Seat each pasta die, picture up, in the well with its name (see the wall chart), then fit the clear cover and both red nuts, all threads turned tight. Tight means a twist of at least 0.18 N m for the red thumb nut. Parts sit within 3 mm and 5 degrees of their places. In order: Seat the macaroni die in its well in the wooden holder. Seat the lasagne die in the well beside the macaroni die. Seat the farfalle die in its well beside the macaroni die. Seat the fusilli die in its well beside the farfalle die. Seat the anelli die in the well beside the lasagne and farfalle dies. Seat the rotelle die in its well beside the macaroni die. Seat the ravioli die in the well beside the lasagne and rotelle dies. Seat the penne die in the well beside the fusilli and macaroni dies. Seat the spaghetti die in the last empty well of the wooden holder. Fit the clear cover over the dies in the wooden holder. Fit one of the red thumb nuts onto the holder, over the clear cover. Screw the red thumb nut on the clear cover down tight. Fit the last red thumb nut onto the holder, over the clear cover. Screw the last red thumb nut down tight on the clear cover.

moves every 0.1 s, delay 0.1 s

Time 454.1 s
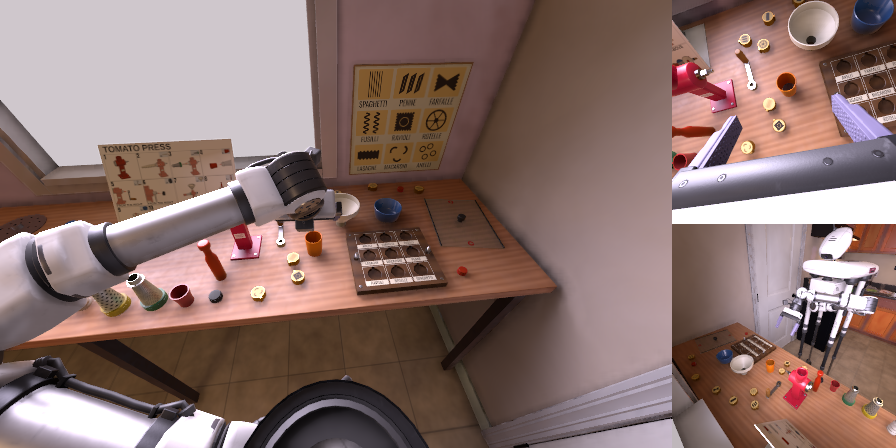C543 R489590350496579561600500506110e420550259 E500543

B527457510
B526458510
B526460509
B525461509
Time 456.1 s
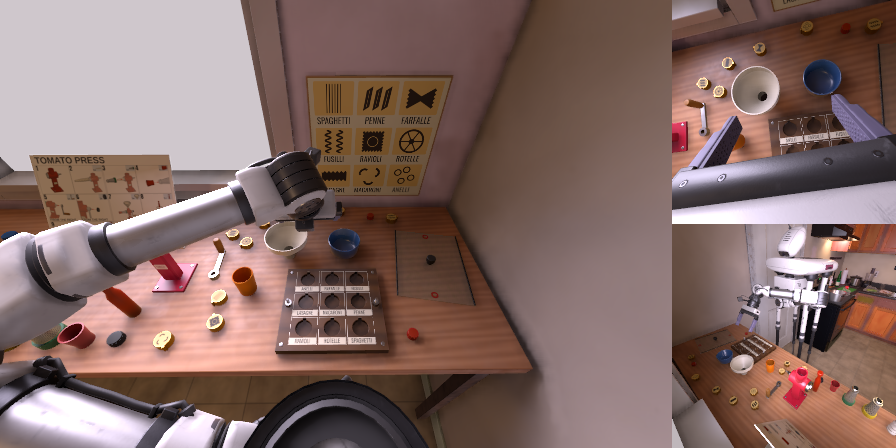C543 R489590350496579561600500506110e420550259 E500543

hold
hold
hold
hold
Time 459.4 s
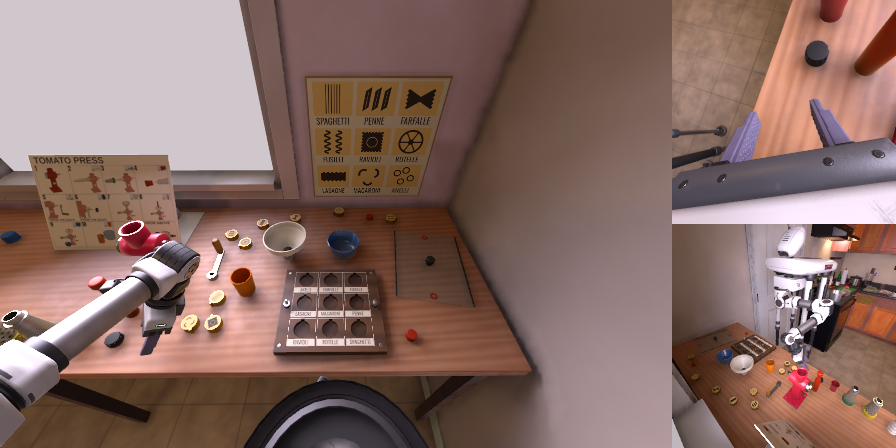C543 R397640303449581470450500587061e415568234 E500543

R523497519e501482527
R528499525e501488534
R525502522e501493529
R516503514e502491521
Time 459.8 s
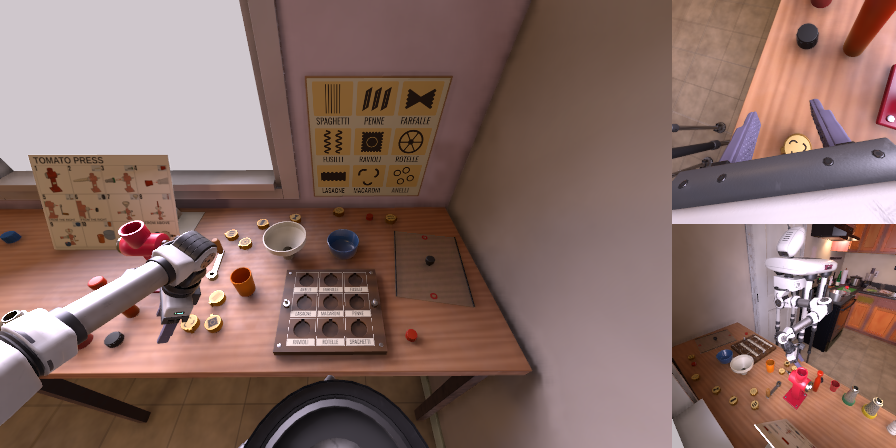C543 R405638310449581470450500587061e415563244 E500543

R508503506e502491511
Re501495504
hold
hold
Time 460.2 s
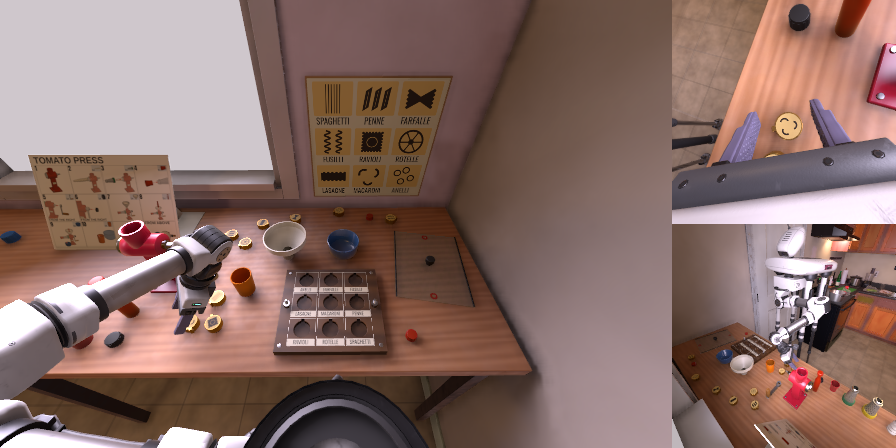C543 R410639314449581470450500587061e416561250 E500543

R504502500
R508504501
R506506501
R502509501
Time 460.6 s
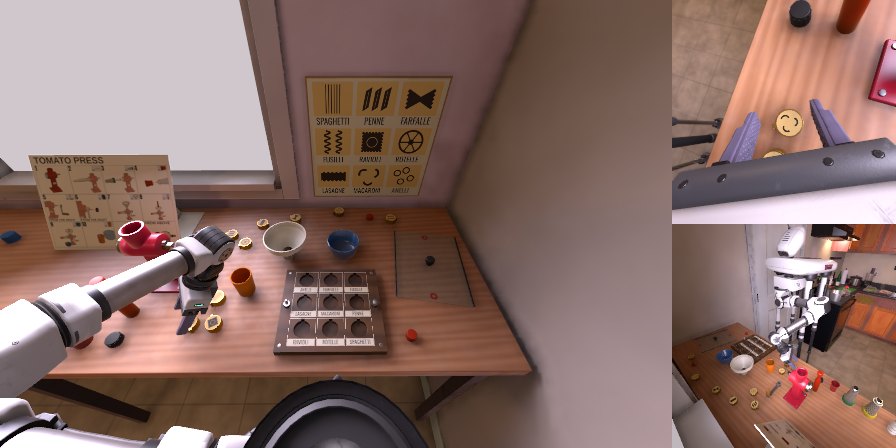C543 R411640314449581470450501587061e416561251 E500543

R500511500
R501512500
R500511500
R500510500
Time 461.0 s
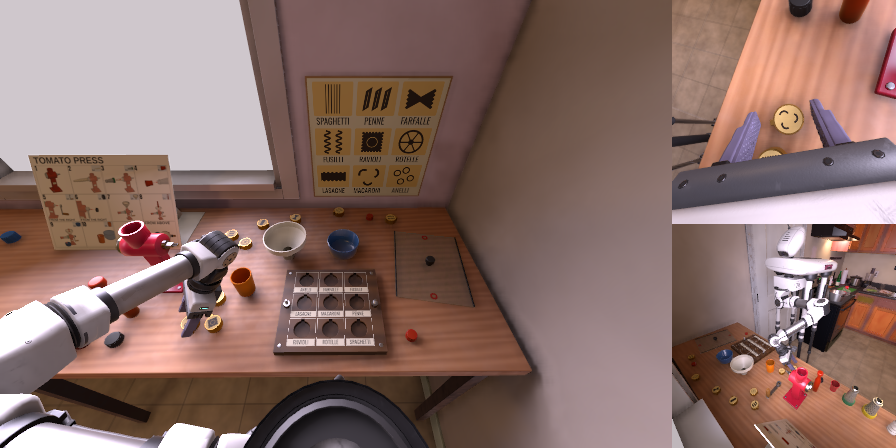C543 R412645314449581470450501587061e416564252 E500543

R500507500
hold
hold
R500500500501500500471
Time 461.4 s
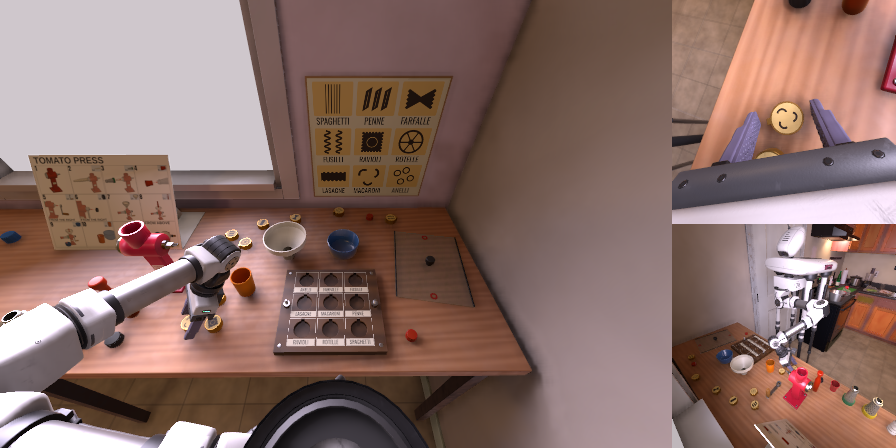C543 R412647315449581470450501587061e416565253 E500543

hold
hold
hold
hold
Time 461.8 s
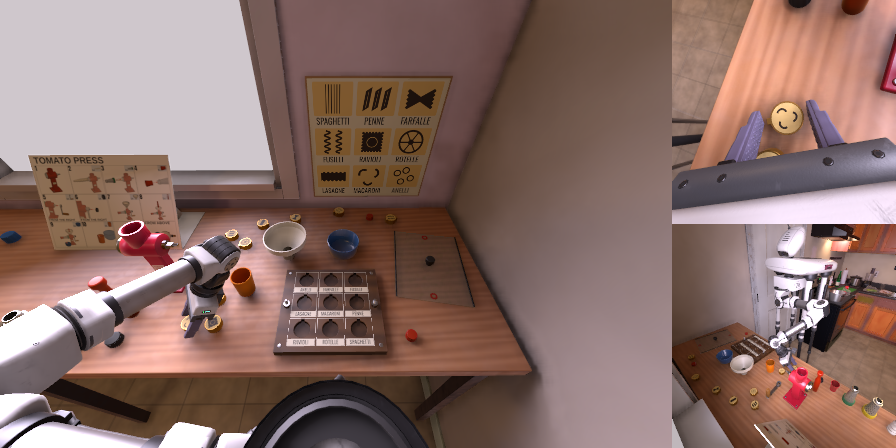C543 R412647315449581471450500587046e415565252 E500543

hold
hold
hold
R500491500
R500483500500501500500
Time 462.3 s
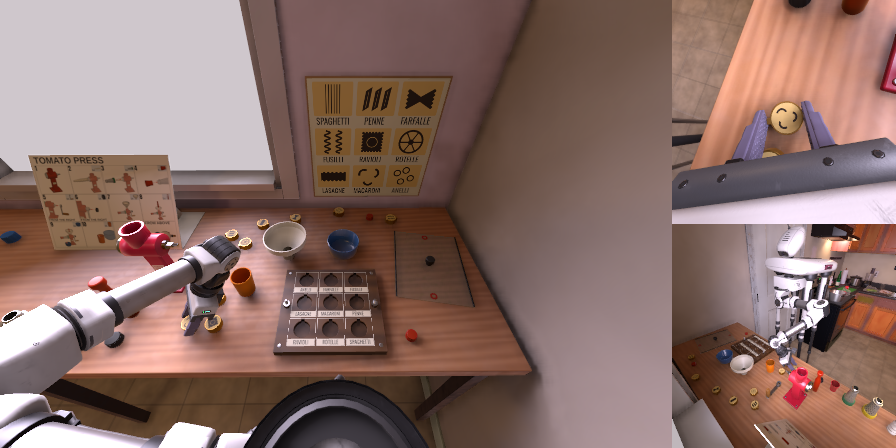C543 R412647315449581471450500587042e415565252 E500543

R501477500500505500500
R504475501499510500500
R509476502499514500500
R513480503500517500500
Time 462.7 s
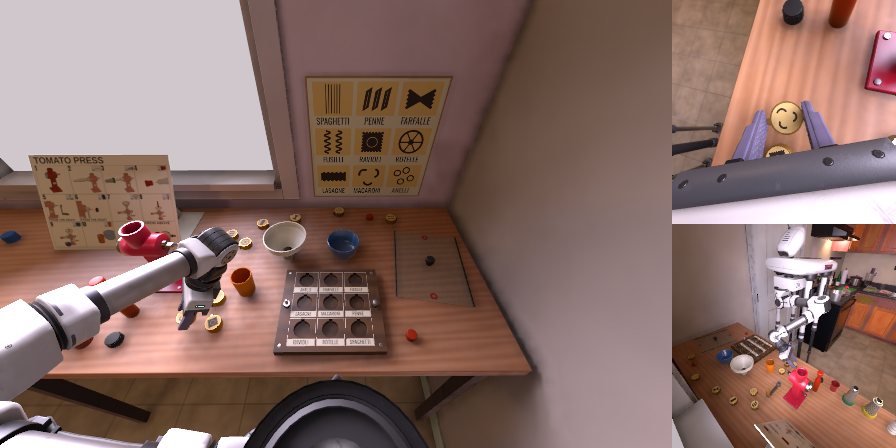C543 R413638315446581476459500591042e416559250 E500543

R518487503500518500500
R522493504500518500500
R524497504500518500500
R524499504500518500500
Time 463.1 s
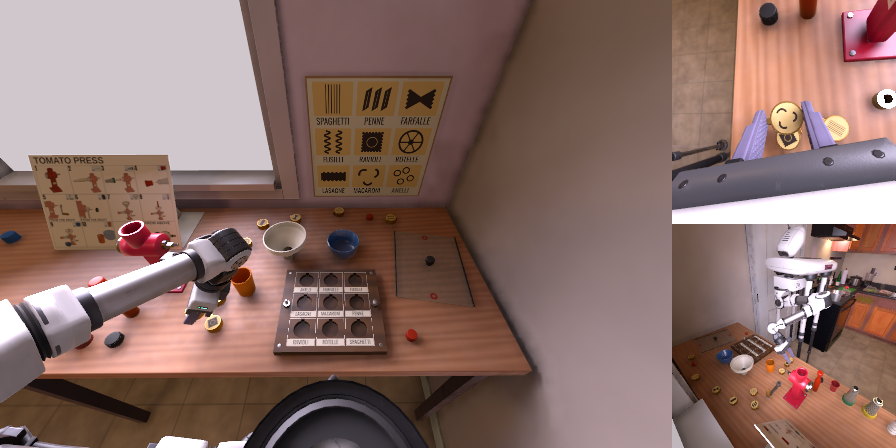C543 R421633316442581490484500599042e418554246 E500543

R522500503500515500500
R518500503500510499500
R511500502
R504500501500501500500
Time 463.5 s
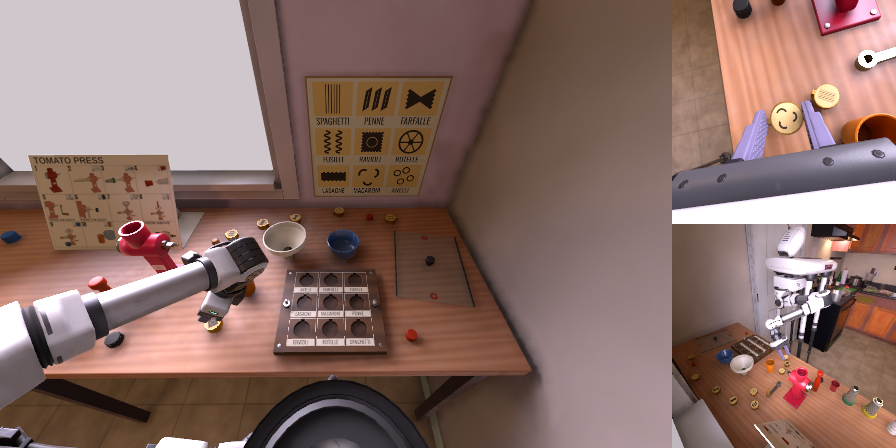C543 R429633318441581502503500600042e418552246 E500543

hold
hold
hold
B500505500
B499512500
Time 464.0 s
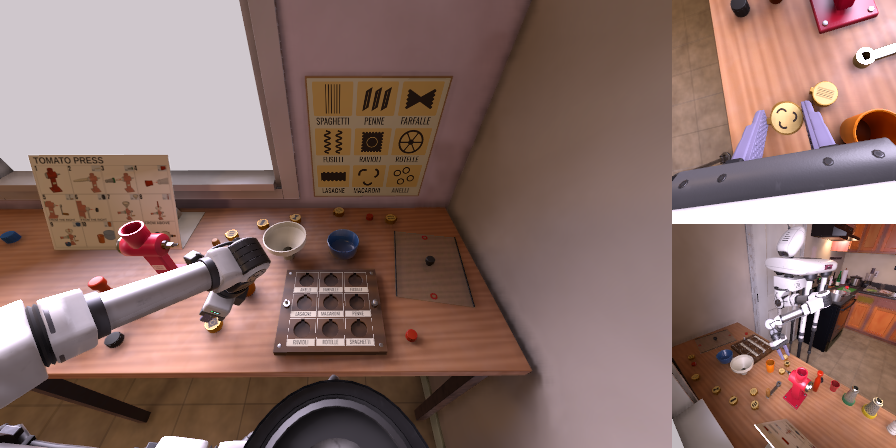C543 R430633318441581502503500600042e418552246 E500543

B499521501
B498528501
B498534501
B498537501
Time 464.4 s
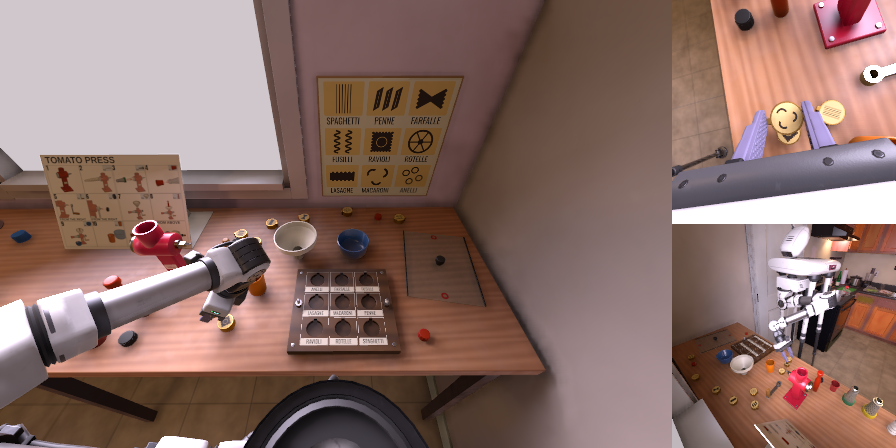C543 R430633318441581502503500600042e420552247 E500543

B498539501
B498538501
B498535501
B499530501
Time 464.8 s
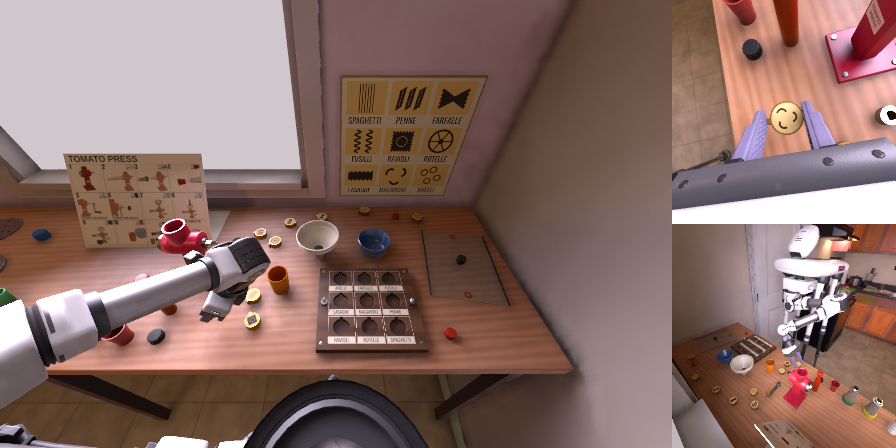C543 R430633318441581502503500600042e420552247 E500543

B499523500
R501499500 B499515500
B500507500
hold
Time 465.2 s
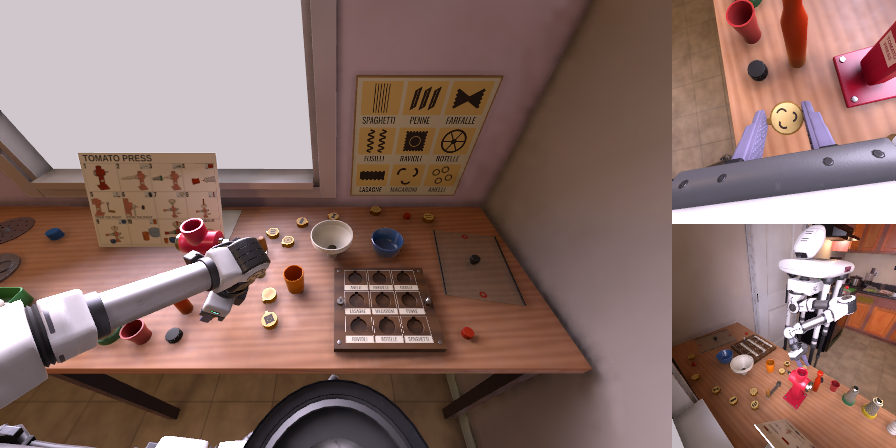C543 R430633318441581502503500600042e419552246 E500543

hold
hold
hold
hold
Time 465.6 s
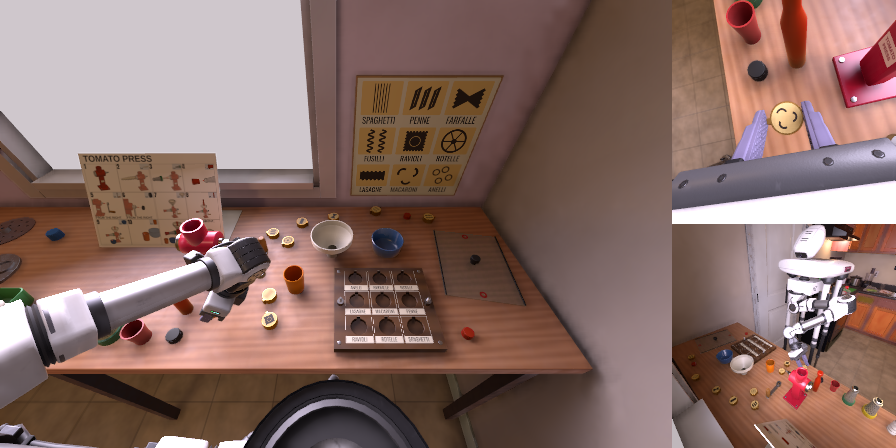C543 R430633318441581502503500600042e418552246 E500543

hold
R505498505500507500500
R511495511500516500500
R517493517500524500500e499504493
R521492521500530500500e496512488
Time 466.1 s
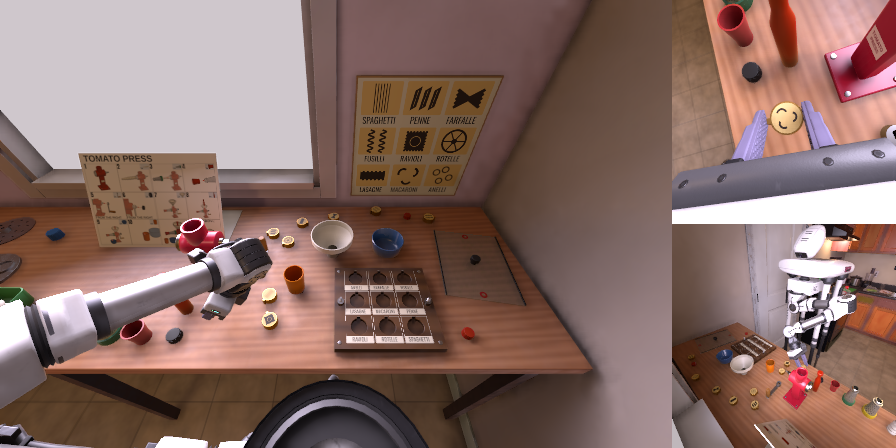C543 R432632320442581508513500599042e418551246 E500543

R523492523500532499500
R524492523500533499500
R525492522501533500500
R526492520501533500500
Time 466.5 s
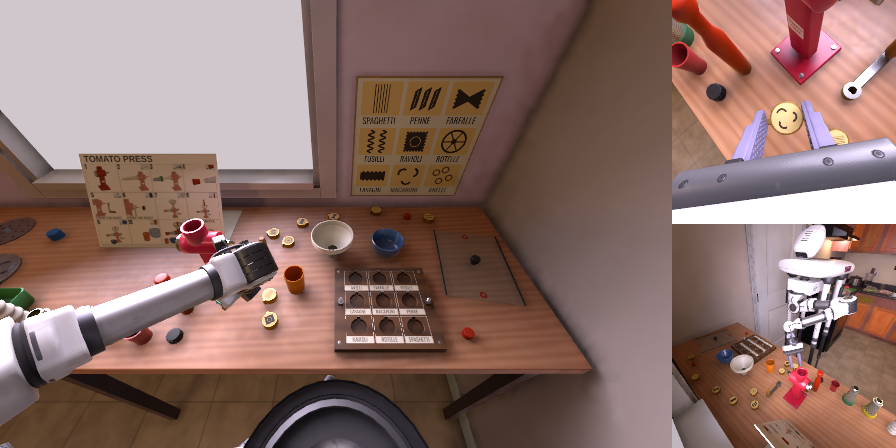C543 R441629329451581532555500583042e418554242 E500543

R528492518500533500500
R529493516500533499500
R532493514500533499500e503494489
R534494512500533499500e502496492
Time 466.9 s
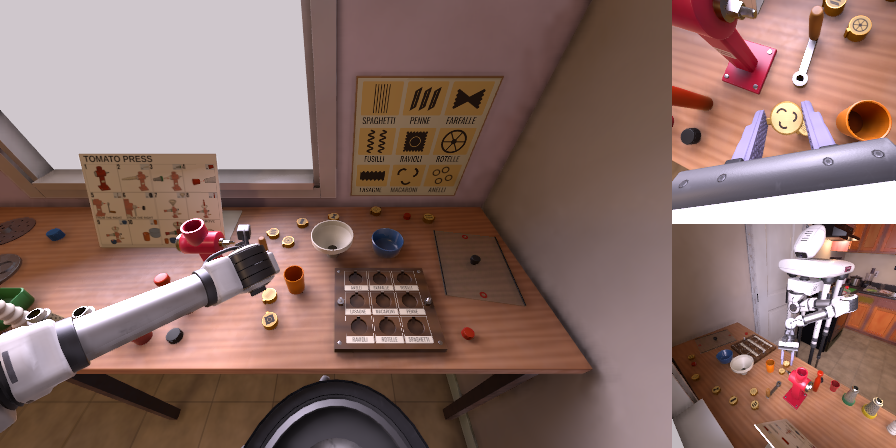C543 R452626337471581551587500549042e418552237 E500543

R537496509500533500500e497511494
R539497506500533499500e496514496
R543498502500533499500
R545499500500533500500
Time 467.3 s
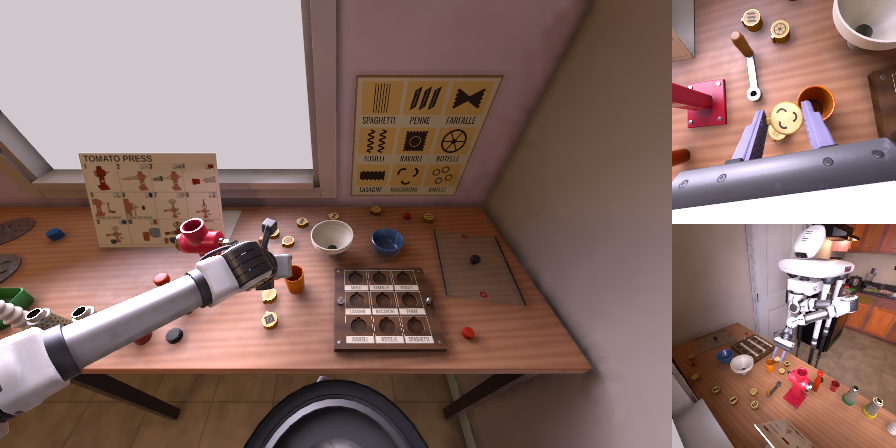C543 R468624341498581559600500503042e418554235 E500543

R548501498500533500500
R549503496500533499500
R550505494500533499500
R551507492500533500500
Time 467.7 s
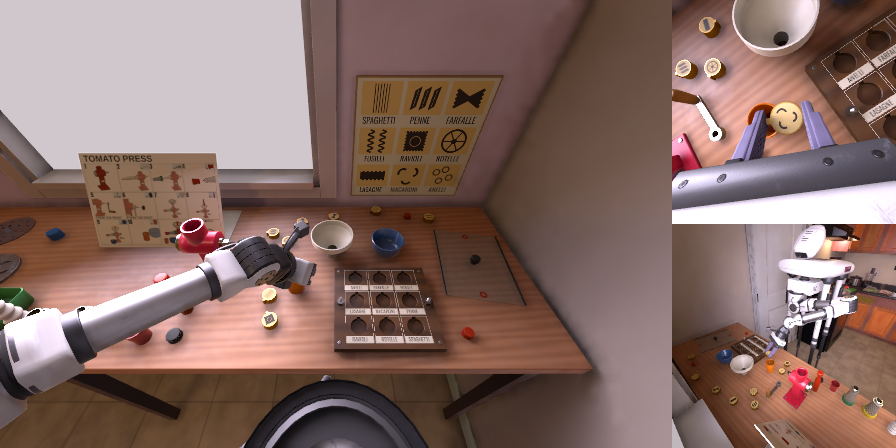C543 R487624340525581553590500457042e418554240 E500543

R552509491500533500500
R553511490499533500500
R553513490499533500500
R554514489500534500500
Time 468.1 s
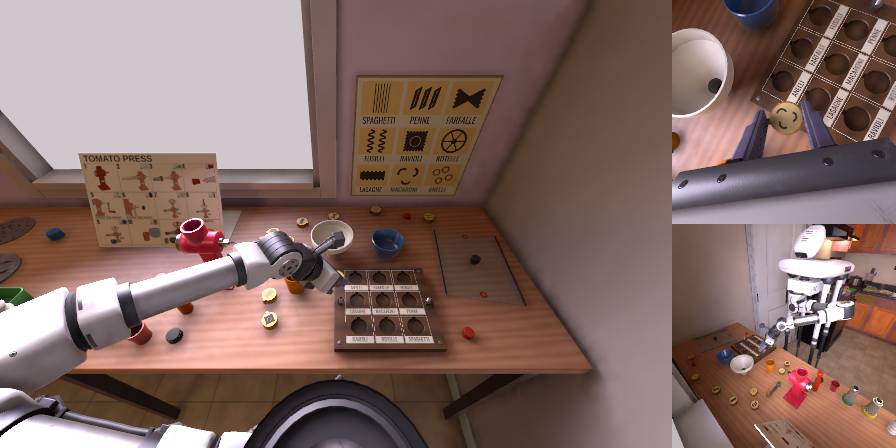C543 R509628336547581535560500420042e417559256 E500543

R554517489500534500500
R551518489500532500500
R540517491500525500500
R527514493500517499500
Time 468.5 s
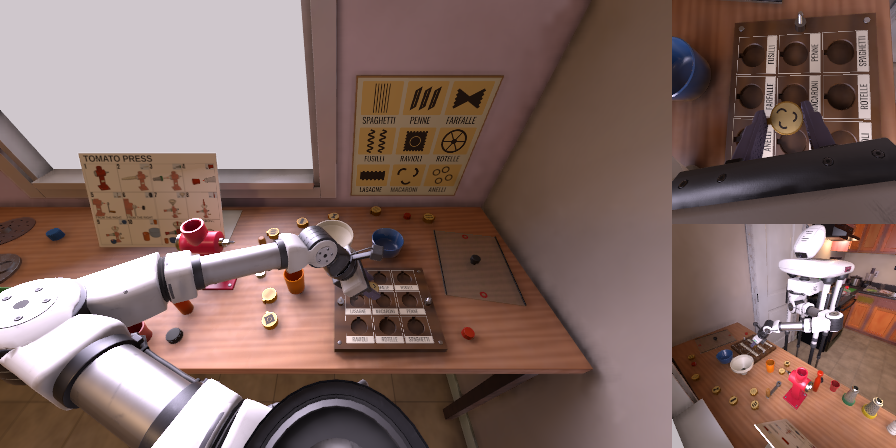C543 R531635332558581509516500401042e422569280 E500543

R514508496500508499500
hold
hold
hold
